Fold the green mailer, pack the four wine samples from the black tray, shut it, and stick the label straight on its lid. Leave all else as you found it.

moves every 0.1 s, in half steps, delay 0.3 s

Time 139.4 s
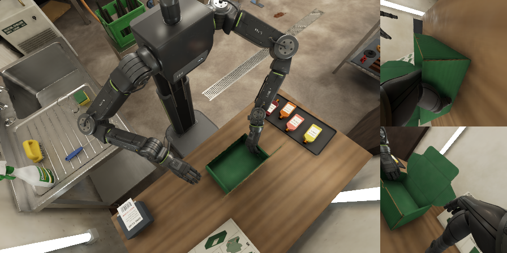C564 R483695286529594483581466452081t513489603i518589604m504590605r489590602l476588586e383661334 L564732320545577455577492564004t515469604i518452604m502453605r490453602l477454592e586643403

L500494502496502501500t501486495i499505498m501504499r500502499
L502490501493502504500t500500499i500499500m499500500r500499500
L502488501489502505500t500501500m500499500l500499500
L503484503487502505500t500501499i500498500m500498499r500498500l500498500
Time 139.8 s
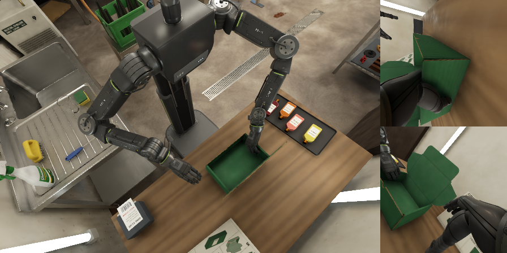C564 R483695286529594483581466452081t513489603i518589604m504590605r489590602l476588586e383661334 L564732320545577455577492563004t515469604i519452604m503452605r490453602l477454592e586643402

L501474504489502505500t500500499i500497500m500497499r500498500l500498500
L500462502493502506500t500501499i500496500m500496500r500497500l500497500
L500444500498494509500t499509501i500490501m500491501r500490500l500487500
L500430500501484512500t498515501i500485501m500486501r500484500l499483500
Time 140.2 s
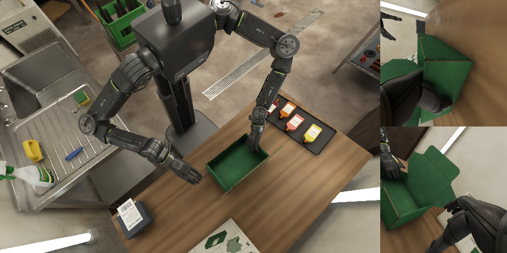C564 R483695286529594483581466452081t513489603i518589604m504590605r489590602l476588586e382661334 L565729320543576450578497563009t515472604i519450604m503450604r490451602l477452592e587646407

L499420502501472514500t498518501i499481501m501486501r500482500l499483500
L498418509502462516500t499518500i499481500m501485500r500487500l499482499
L499428523502454518500t500513500i499487500m500486500r500487500l501486498e515444511
L499442539501450520500t500508500i500494500l501492498e514466523
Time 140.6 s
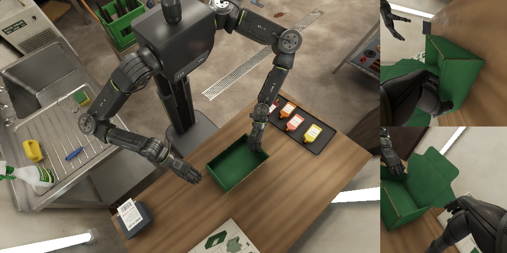C564 R483695286529594483581466452081t513489603i518589604m504590605r489590602l476588586e383661334 L565722320541577451575501566032t513483604i519438605m503439605r490438603l476438592e590638408

L500462560501450520500i500499500r500494499l501497499e516482539
L502476574501450520500e515502554
L503488586500450518500e513516561
L503496590500448518500e512522565
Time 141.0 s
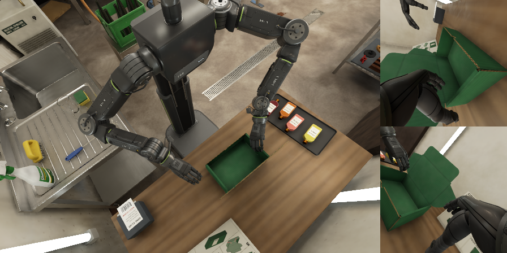C564 R483695286529594483581466452081t513489603i518589604m504590605r489590602l476588586e382661334 L565710325544582464554508584064t513499605i518422605m503423606r489423602l477423591e592632411

L510500590500448518500e510520566
L518504588501450520500
L529506584501450520500
L540510581501450520500
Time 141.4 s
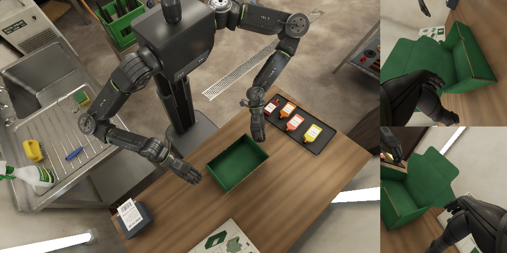C564 R483695286529594483581466452081t513489603i518589604m504590605r489590602l476588586e382661334 L565709336544586475532511594064t513499605i518422605m503423606r489422602l477421590e594634421

L548512579502450518500
L554514575502450518500e501502564
L557514574502448518500e499500562
L557514574500448518500e498494560
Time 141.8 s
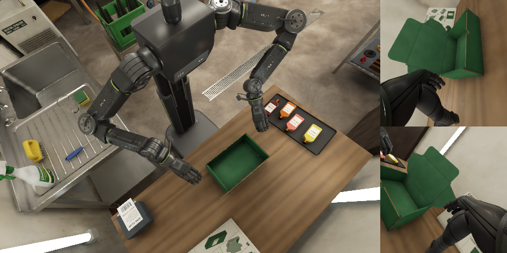C564 R483695286529594483581466452081t513489603i518589604m504590605r489590602l476588586e383661334 L571711351538592488500513599064t513499605i518422605m503423606r489422602l477421590e595636432

L557514574500448518500
L558516576500450518500
L560514576501450520500
L559514574501450520500
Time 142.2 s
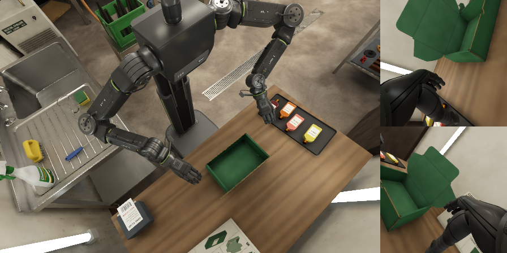C564 R483695286529594483581466452081t513489603i518589604m504590605r489590602l476588586e383661334 L579713361532595497475511596064t513499605i518422605m503423606r489422602l477421590e595636442

L559514574501448520500
L557514573502450518500
L548512560501458514500
L534508545502470510500
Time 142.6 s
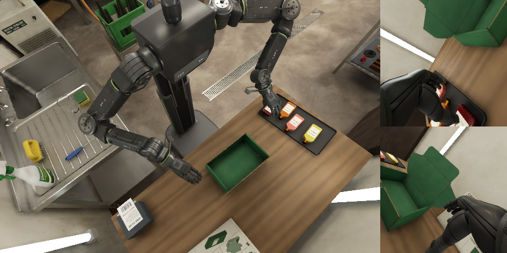C564 R483695286529594483581466452081t513489603i518589604m504590605r489590602l476588586e383661334 L588715373520598505450506586064t513499605i518422605m503423606r489422602l477421590e593635452

L519504528501482506500
hold
hold
hold
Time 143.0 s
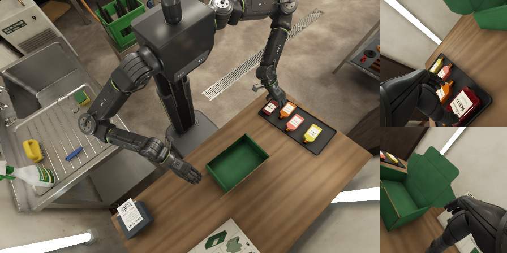C564 R483695286529594482581466452081t513489603i518589604m504590605r489590602l476588586e383661334 L595717382511599509432501573064t513499605i518422605m503423606r489422602l477421590e592634458

hold
hold
hold
L499500502
L499498504
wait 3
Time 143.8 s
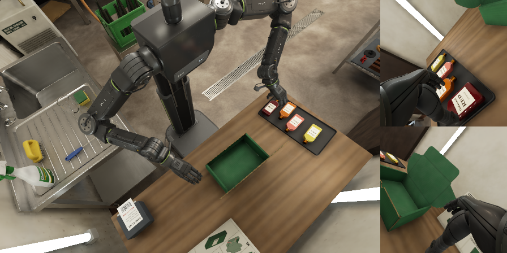C564 R483695286529594483581466452081t513489603i518589604m504590605r489590602l476588586e383661334 L596717383510599510430500571064t513499605i518422605m503423606r489422602l477421590e592634458

L498534499500502500500t500502500i500498500m501498500r500498500l500499499e505508480
L497566497t500498500i500502500m501503500r500504500l500502501
L497584497t500496500i500505500m500505500r500506500l500505502
L496578499l500505501
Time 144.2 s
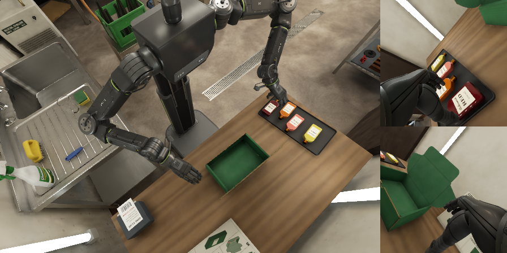C564 R483695286529594482581466452081t513489603i518589604m504590605r489590602l476588586e383661334 L596718383510599510430500572065t513500605i518422605m503422606r489421602l477421590e592634458

L496556501t500496500i500505500m500505500r500506500l500505501
L497534503t500496500i500505500m500505500r500505500l500504500
Lt500496500i500505500m500505500r500505500l499504500
L499506502t500496500i500505500m500505500r500505500l500504500
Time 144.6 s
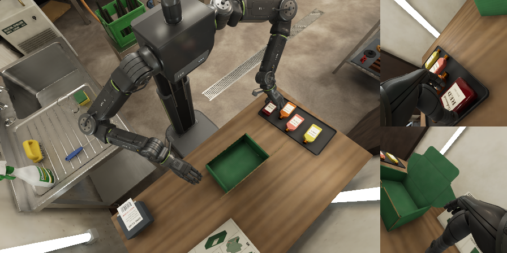C564 R483695286529594483581466452081t513489603i518589604m504590605r489590602l476588586e383661334 L595730382510599510431499572056t513496605i518427605m503428606r489428602l477427592e592639452

Lt500501500i500505500m500501500r500500501l500504500
Lt500495500i500502500m500501499r500501500l500503500
Lt500485499i500505499m500503499r500501500
Lt501476497i500509499m500505499r500503499
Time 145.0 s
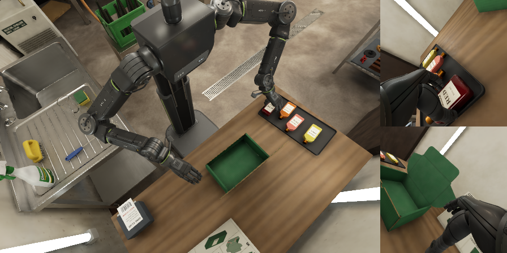C564 R483695286529594482581466452081t513489603i518589604m504590605r489590602l476588586e383661334 L595732383510599510431500572050t513495605i518432605m503432606r489432602l477433592e592640451

Lt501476497i500510499m500506499l500501500
Lt502476496i500513499m500508499r500504500l500503500
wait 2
L498458500500516500500t501476496i499513498
L498418499500534500500
L489392488498548500500
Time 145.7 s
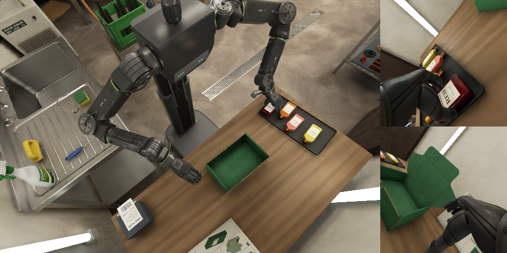C564 R483695286529594482581466452081t513489603i518589604m504590605r489590602l476588586e383661334 L595732383510599510431500572047t513491605i518432606m503432605r489432602l477437592e592641451

L475394475498552500500e497444540
L457418451498554500500e506458501
L441444426500554500500
L428464407500554500500t499476496
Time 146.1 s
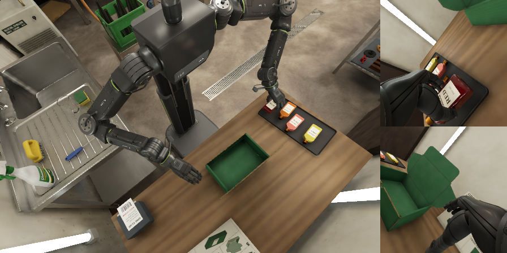C564 R483695286529594482581466452081t513489603i518589604m504590605r489590602l476588586e383661334 L594719381512599508447500585047t514492605i517432606m503432605r489433602l477437592e592633459

L419476396500554500500
L414480393500554500500
L414482393500556500500e513494386
L414484391500556500500e510486380
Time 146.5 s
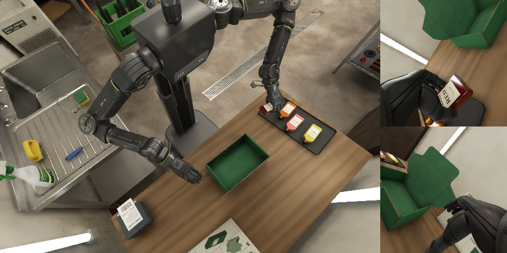C564 R483695286529594483581466452081t513489603i518589604m504590605r489590602l476588586e383661334 L583712366514599504477500597047t513492605i517432605m503432605r489433602l477437592e594630451

L414486391500554500500e502484376
L412488392498554500500e493482370
L412490394498554500500e484476368
L412494394498554500500
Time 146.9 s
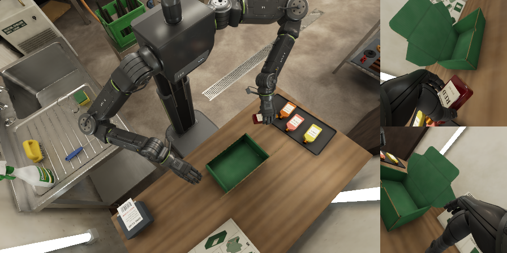C564 R483695286529594482581466452081t513489603i518589604m504590605r489590602l476588586e383661334 L569710349514599500506499600047t513492605i517432605m503432605r489433602l477437592e596629433

L412494394498554500500
L412496394500554500500
L413496396500554500500
L424496409498546500500
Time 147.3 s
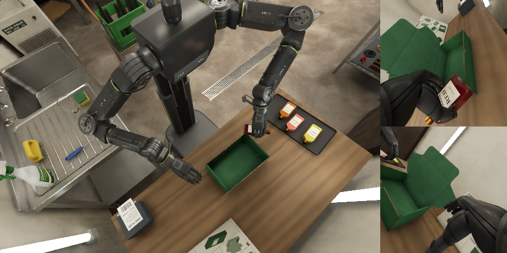C564 R483695286529594482581466452081t513489603i518589604m504590605r489590602l476588586e383661334 L557709334514599496531499595047t513492605i517432605m503432605r489433602l477437592e593625412

L439496426498538500500e424450385
L450496440498530500500e425454403
L455496443498528500500e439482426
L446496433498534499500t498476496r501504499e467552459
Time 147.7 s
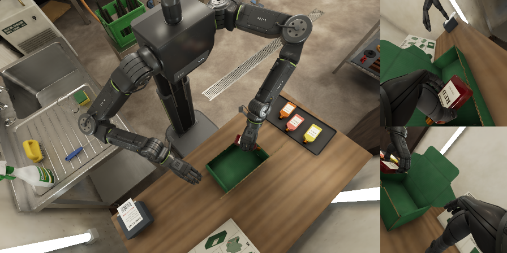C564 R483695286529594483581466452081t513489603i518589604m504590605r489590602l476588586e383661334 L544709318512599493557499582047t513492605i517432605m503432605r489433602l477437592e582618391

L437496421498540500500e480608478
L436498423500542502500
L443498436501538504500
L459498459499526502500
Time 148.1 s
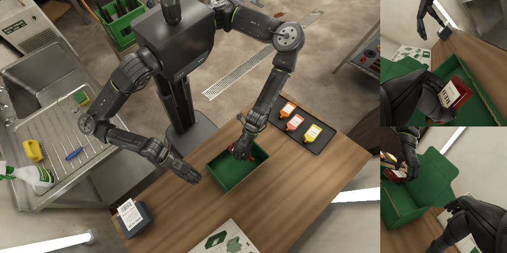C564 R483695286529594483581466452081t513489603i518589604m504590605r489590602l476588586e382661334 L535709307511599490571499571047t512492605i517432605m503432606r490432602l477437592e575621382

L476498479
L488498495498506500500
Lt501476496i501512498r500504500
hold
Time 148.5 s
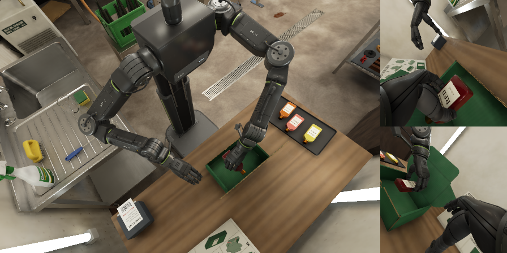C564 R483695286529594483581466452081t513489603i518589604m504590605r489590602l476588586e382661334 L529709300509599489580500560047t511492605i517433605m503432606r490432602l477437592e571633379

hold
L500498502
hold
L501512504
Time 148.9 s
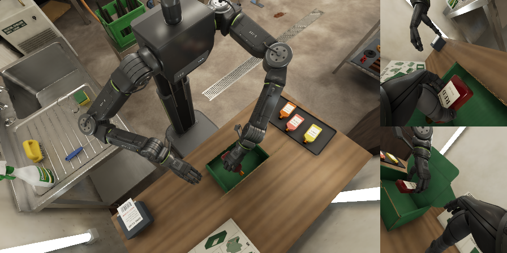C564 R483695286529594483581466452081t513489603i518589604m504590605r489590602l476588586e382661334 L528709299508599489580500560047t512492605i518433605m503432606r489432602l477437592e570634379

L501548504
L501584504
L499608504
L499610504e456586496
L499594504
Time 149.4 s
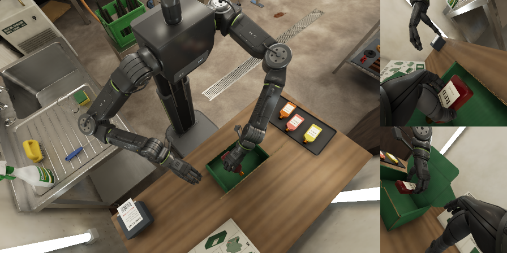C564 R483695286529594483581466452081t513489603i518589604m504590605r489590602l476588586e382661334 L529713299508599489580500560047t512492605i518433605m503432606r489432602l477437592e569638379

L499568504t502476496i499512498
L501540504
hold
L501506504
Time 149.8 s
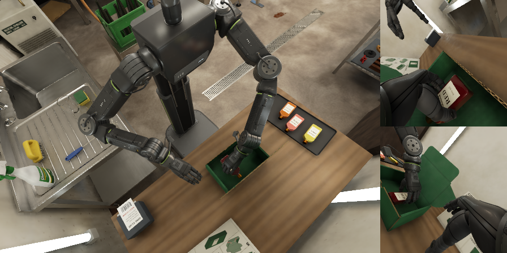C564 R483695286529594483581466452081t513489603i518589604m504590605r489590602l476588586e382661334 L529729299508599489580500560047t512492605i518433605m503432606r489432602l477437592e563651379

hold
hold
L500498502
hold
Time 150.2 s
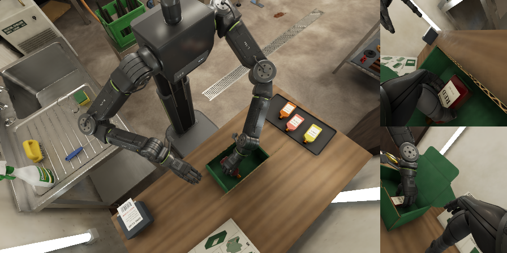C564 R483695286529594483581466452081t513489603i518589604m504590605r489590602l476588586e383661334 L528732299508599489580500560047t513492605i517432605m503432605r489432602l477437592e562652379

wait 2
Lt500483498i500509499m501505499r500503500
Lt500495500i500503500m500502500r500501500
Lt500501500i500499500m500499500r500499500l500499500
Lt500501500i500498500m500498500r500498500l500498500
Lt500501500i500498500m500498500r500497500l500497500
Lt500502500i500498500m500497500r500497500l500497500
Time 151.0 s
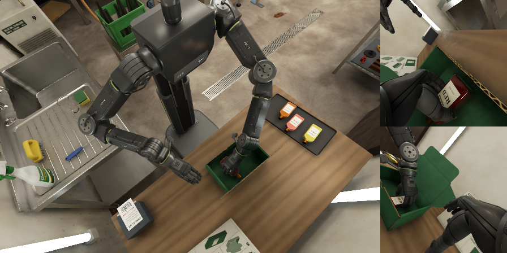C564 R483695286529594483581466452081t513489603i518589604m504590605r489590602l476588586e383661334 L528732299508599489580500560049t513493605i517432605m503432606r489432602l477437592e562652379

Lt500505500i500494500m500494500r500493500l500492500
Lt500506500i500493500m500492500r500492500l500489499
Lt500504500
Ll500496499
Lt499500500i500499500l500497499
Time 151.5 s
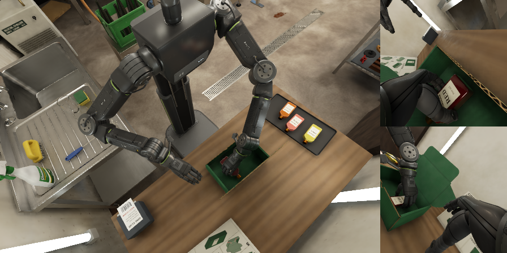C564 R483695286529594483581466452081t513489603i518589604m504590605r489590602l476588586e383661334 L529732299508599489580500560061t513498605i518425605m503425606r489424603l477427592e562652379

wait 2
L499488504t500499500
L499472504500498500500
L500436502500490500500
L503406503500480500500
